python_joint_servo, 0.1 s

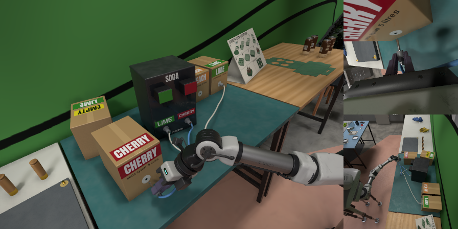R joints -92 80 69 61 120 62 45, 629 700 57, 44 50 -74, -5 -81 -58, 17. Torso joints 576. Camera 309 875 559, 65 -53 -55, -67 -73 -9
arm.servo_j([-1.606, 1.393, 1.203, 1.065, 2.091, 1.086, 0.788])
arm.gripper.move(0.017)
torso.move(0.576)

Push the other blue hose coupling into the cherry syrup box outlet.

arm.servo_j([-1.592, 1.395, 1.202, 1.050, 2.086, 1.082, 0.798])
arm.gripper.move(0.000)
